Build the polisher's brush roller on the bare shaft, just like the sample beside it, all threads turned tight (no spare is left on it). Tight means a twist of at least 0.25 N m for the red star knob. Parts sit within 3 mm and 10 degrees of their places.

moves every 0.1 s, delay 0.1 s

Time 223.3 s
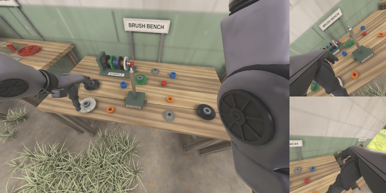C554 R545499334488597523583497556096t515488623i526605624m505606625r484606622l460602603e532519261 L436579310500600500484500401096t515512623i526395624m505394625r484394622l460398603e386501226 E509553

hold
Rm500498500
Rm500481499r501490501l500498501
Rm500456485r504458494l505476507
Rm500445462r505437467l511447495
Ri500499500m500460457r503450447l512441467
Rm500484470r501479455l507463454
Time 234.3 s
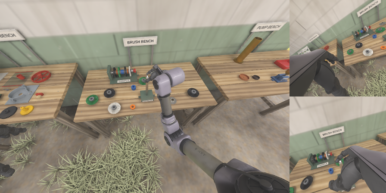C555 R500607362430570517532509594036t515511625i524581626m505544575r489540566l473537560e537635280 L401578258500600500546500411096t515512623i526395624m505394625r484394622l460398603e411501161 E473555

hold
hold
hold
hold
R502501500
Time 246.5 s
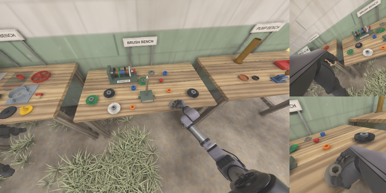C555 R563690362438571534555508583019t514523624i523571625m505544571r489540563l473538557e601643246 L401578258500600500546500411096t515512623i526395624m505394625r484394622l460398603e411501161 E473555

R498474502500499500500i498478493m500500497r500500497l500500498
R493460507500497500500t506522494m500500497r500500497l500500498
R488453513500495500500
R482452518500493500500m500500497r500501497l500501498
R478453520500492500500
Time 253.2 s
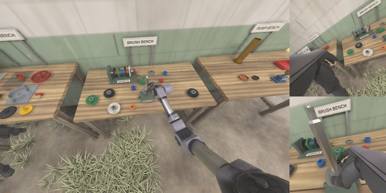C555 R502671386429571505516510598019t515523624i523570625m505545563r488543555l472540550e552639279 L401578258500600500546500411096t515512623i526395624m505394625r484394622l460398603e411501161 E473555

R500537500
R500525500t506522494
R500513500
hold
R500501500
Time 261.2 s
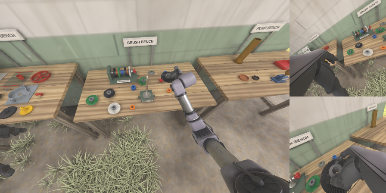C555 R538623387441567545567509573022t516521624i523572625m505545563r488543556l472540551e570637283 L401578258500600500546500411096t515512623i526395624m505394625r484394622l460398603e411501161 E473555

R453474497500497500500
R449479497500497501500
R448490496
R448497496
R457502497
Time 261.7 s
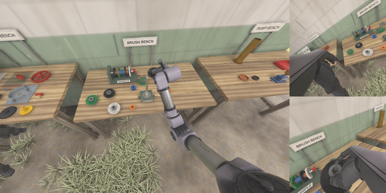C555 R511614385439567543564510576022t517521624i523572625m505545563r488543556l472540551e540633284 L401578258500600500546500411096t515512623i526395624m505394625r484394622l460398603e411501161 E473555

R469502498
R484501499
hold
hold
hold
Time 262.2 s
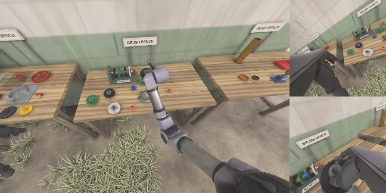C555 R503615385439567543564509576022t517521624i523572625m505545563r488543556l472540551e531632282 L401578258500600500546500411096t515512623i526395624m505394625r484394622l460398603e411501161 E473555

hold
hold
R500506501
R499511502499500501500
R499514501
R500513501
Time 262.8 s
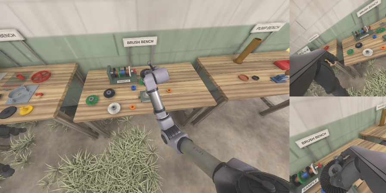C555 R503618385439566543564511576022t517521624i523572625m505545563r488543556l472540551e532633281 L401578258500600500546500411096t515512623i526395624m505394625r484394622l460398603e411501161 E473555

R500515500
R500519500
R500530500t502523494
R500541500
R500549500
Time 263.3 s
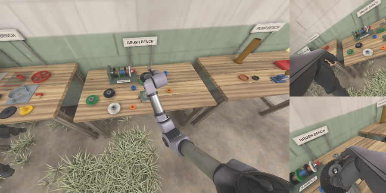C555 R502629385439566543564511576022t516521624i523572625m505545563r488543556l472540551e535637276 L401578258500600500546500411096t515512623i526395624m505394625r484394622l460398603e411501161 E473555

R501554500
R501553500
R501555500
R501554500
R500551500
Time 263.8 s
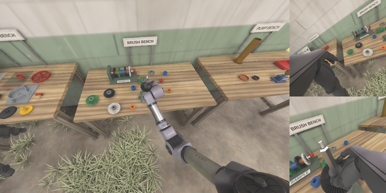C555 R502658385439566543564511576022t515521624i523572625m505545563r488543556l472540551e540643269 L401578258500600500546500411096t515512623i526395624m505394625r484394622l460398603e411501161 E473555

R500541500
R500528500
R501515500
R501505500t505523494
hold
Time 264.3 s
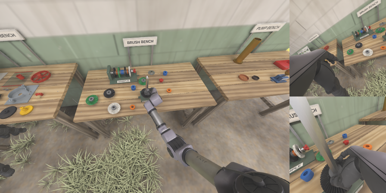C555 R503674385438566543564511576022t516521624i523572625m505545563r488543556l472540551e541644268 L401578258500600500546500411096t515512623i526395624m505394625r484394622l460398603e411501161 E473555

hold
Rt502512498i499489498
R502501499t499500500i500500501
R506497496t499500500i500501500
R512492491t499500500
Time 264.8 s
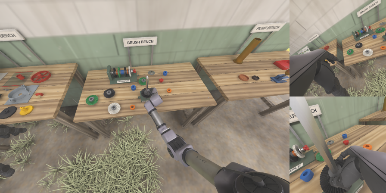C555 R503673384439566543564511576025t516518625i523573626m505545563r488543556l472540551e541645267 L401578258500600500546500411096t515512623i526395624m505394625r484394622l460398603e411501161 E473555

R523486483t500500499i500501499
R532484477500501499500t500498500i500502500m500500501r500499501l500500501
R538491472t500495500i501506500m500499505r500498505l500499504
R541500470499502499500t500492500i501509500m500498507r500497506l501497505
R541505469499502499500t499492500i501508500m500499507r500498507l501498506
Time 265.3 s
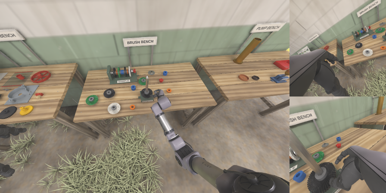C555 R520669372440567544566510574031t516514624i523579625m505543568r488541560l473539554e555651256 L401578258500600500546500411096t515512623i526395624m505394625r484394622l460398603e411501161 E473555

R541506469499502498500m500500506r500499505
R541507468499502498500r500500504l500500503
R542507468499503499500l500500502
R542506468499503499500m500500501
R541506469499502499500
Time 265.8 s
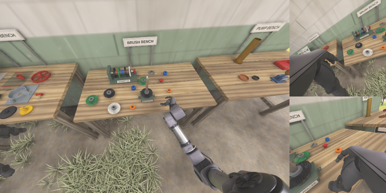C555 R542672356444569545570510571039t515509624i524583625m505543573r489540566l473538559e579652240 L401578258500600500546500411096t515512623i526395624m505394625r484394622l460398603e411501161 E473555

R541507469499502498500
R541507469499502498500
R541506468499503499500
R541506469499503499500
R539506470499502498500
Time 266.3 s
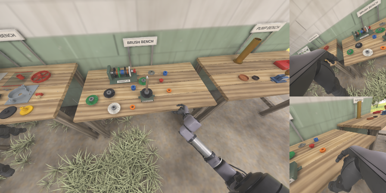C555 R564675339448572547573509568039t515509624i524583625m505543574r489540566l473538559e610639227 L401578258500600500546500411096t515512623i526395624m505394625r484394622l460398603e411501161 E473555

R537506472500502498500
R530505477500502499500
R523504482
R512502491
R504501498
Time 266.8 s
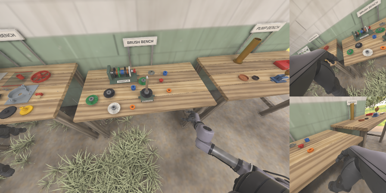C555 R578677328451573548575508566039t515509624i524583625m505543574r489540566l473538559e629620225 L401578258500600500546500411096t515512623i526395624m505394625r484394622l460398603e411501161 E473555

hold
hold
hold
B501494504
B504483512
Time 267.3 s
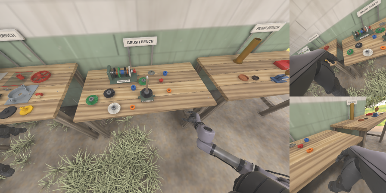C555 R578678328451573547575508566039t515509624i524583625m505543574r489540566l473538559e630620226 L401578258500600500546500411096t515512623i526395624m505394625r484394622l460398603e411501161 E473555

B508471521
R503498503 B512459530
B514450536
B516443541
B517440544
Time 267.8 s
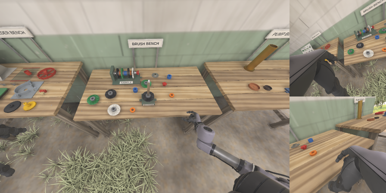C555 R579677328451573548575508566039t515509624i524583625m505543574r489540566l473538559e629620225 L401578258500600500546500411096t515512623i526395624m505394625r484394622l460398603e411501161 E473555

B519437546
B519436547
B518438545
B517443542
B515451537
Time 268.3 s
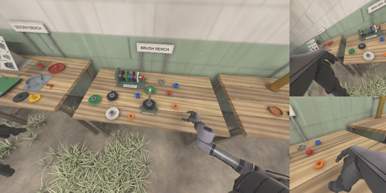C555 R579677328451573548575507566039t515509624i524583625m505543574r489540566l473538559e629620225 L401579258500600500546500411096t515512623i526395624m505394625r484394622l460398603e411501161 E473555

B512458531
B508469523
B505481514
hold
hold
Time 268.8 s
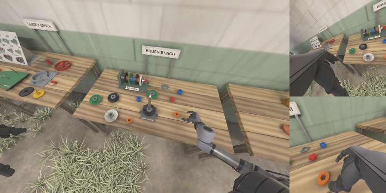C555 R579677328451573548575508566039t515509624i524583625m505543574r489540566l473538559e629620225 L401578258500600500546500411096t515512623i526395624m505394625r484394622l460398603e411501161 E473555

hold
hold
hold
hold
hold
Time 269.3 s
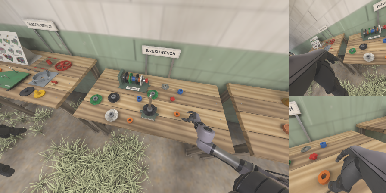C555 R579677328451573548575508566039t515509624i524583625m505543574r489540566l473538559e630620225 L401578258500600500546500411096t515512623i526395624m505394625r484394622l460398603e411501161 E473555

hold
hold
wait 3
R494507507500498500500t500503500i500498500
R486515514500496500500t500505500i499494500
R479522519500495500500t500501500i500499500
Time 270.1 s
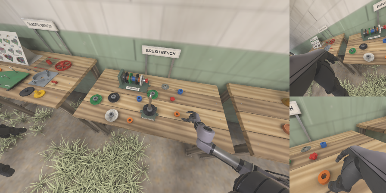C555 R577679330450573547574508567037t515510624i524582625m505543574r489540566l473538559e624626224 L401578258500600500546500411096t515512623i526395624m505394625r484394622l460398603e411501161 E473555

R478525520500495500500t500501500i500498500
R482523517500496500500i500501500
R488518510
R495510504500499500500i500501500
R499504501
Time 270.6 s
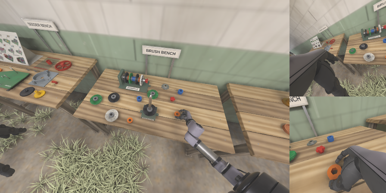C555 R568690338447573543569508572034t515512624i524580625m505543574r489540566l473538559e608640225 L401578258500600500546500411096t515512623i526395624m505394625r484394622l460398603e411501161 E473555

hold
hold
hold
Rt500501500i500498500
R501501500t500505500i500495500
Rt500508500i499492500
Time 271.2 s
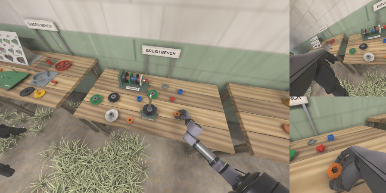C555 R568691338447573543569508572032t515514624i523579625m505543574r489540566l473538559e608640225 L401578258500600500546500411096t515512623i526395624m505394625r484394622l460398603e411501161 E473555

Rt500510500i500495500
Rt500504500i500495500
Rt500505499i500492499r500500499
Rt501514497i499484496m500500497r500500497l500500498
R500498499t501522495i498478494
R499488499m500500497r500500497l500500497
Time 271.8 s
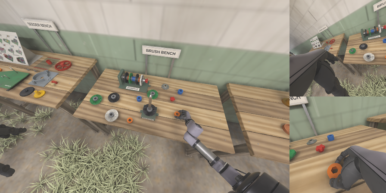C555 R568691338447573543569508572026t515517624i523573625m505543572r489540564l473538558e608640225 L401578258500600500546500411096t515512623i526395624m505394625r484394622l460398603e411501161 E473555

R498475501500499500500t502524495i498478494m500500497r500500497
R494463505500497500500t504524495m500500497l500500498
R488456507500494500500m500500497r500500497l500500498
R482455509500491500500
R478457511500490500500m500500497r500501497l500501498
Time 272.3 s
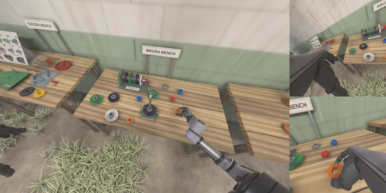C555 R564674339444573540564508576025t513518624i523573625m505543568r489540560l473538555e618633232 L401578258500600500546500411096t515512623i526395624m505394625r484394622l460398603e411501161 E473555

R476456512500489500500
R475456512500489500500t505524495m500500497r500501498l500501498
R476456512500489500500
R476456512500489500500
R477457512500489500500m500501499r500501499l500501499
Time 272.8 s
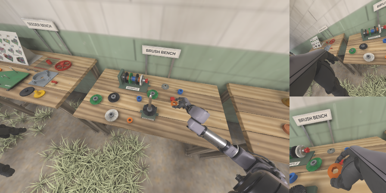C555 R552651345438573528548508587025t514518624i523573625m505543564r488542557l473539552e622626248 L401578258500600500546500411096t515512623i526395624m505394625r484394622l460398603e411501161 E473555

R476456511500489500500
R477456509500489500500
R478455507500489500500
R480454504500489500500
R482456501500489500500
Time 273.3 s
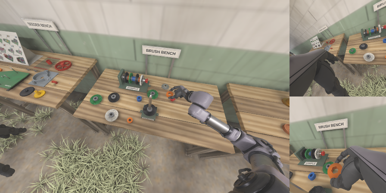C555 R539628349433573515530508595025t514518624i523573625m505544563r488542556l472540551e621618266 L401578258500600500546500411096t515512623i526395624m505394625r484394622l460398603e411501161 E473555

R487465498500492500500
R491474497500494500500t505524495
R496487497
R499495499
Rt504520496i498481495r500501500l500501499
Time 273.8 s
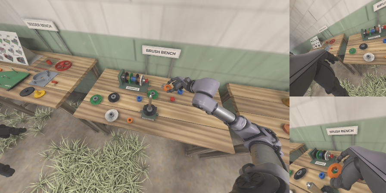C555 R534614348432573507519508598025t515518624i523573625m505544563r488542556l472540551e622611273 L401578258500600500546500411096t515512623i526395624m505394625r484394622l460398603e411501161 E473555

R500500501500500501500t504513498i499487498m500501499
Rt503510498i499490498
Rt503513498i499487498
Rt501512498i498488497
Rt501514498i498485497
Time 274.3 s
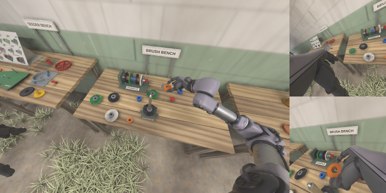C555 R534614348432573507519508598027t517518624i523574626m505545562r488543556l472541550e623610273 L401578258500600500546500411096t515512623i526395624m505394625r484394622l460398603e411501161 E473555

Rt501517497i498483496
Rt502520496i498481495
R498501499t503523495i498478494
R490503498t503524494i498477493
R480505496500499499500
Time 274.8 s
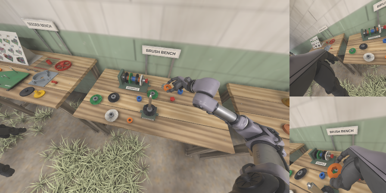C555 R534614348432573507519508598026t515518624i523573625m505545562r488543556l472541550e618617273 L401578258500600500546500411096t515512623i526395624m505394625r484394622l460398603e411501161 E473555

R469507493
R465508491501499499500
R462510490501498499500
R460511490
R463512491500499499500
